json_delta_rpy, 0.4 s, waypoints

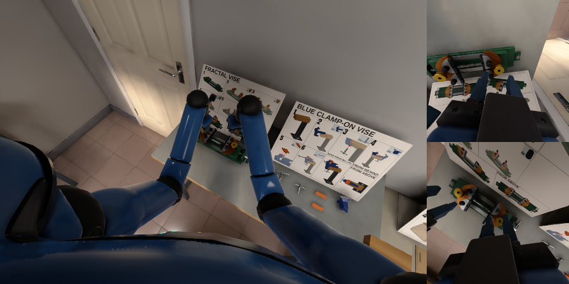R 584 28 1074, 28 15 -95, 46 -89 0, 22. L 592 180 1041, 24 4 -97, 53 83 16, 42. Base. Camera 97 15 1716, 53 12 -84, 22 -97 0

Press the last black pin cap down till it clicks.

{"right": {"position": {"x": 19.4, "y": -4.5, "z": -54.7}, "rotation": {"roll": -8.8, "pitch": 16.1, "yaw": -1.2}}, "left": {"position": {"x": -49.1, "y": 75.5, "z": -2.9}, "rotation": {"roll": 3.1, "pitch": -16.2, "yaw": -0.5}}, "base": {"forward": 0.1, "left": -0.1, "turn_left": 0.0}}
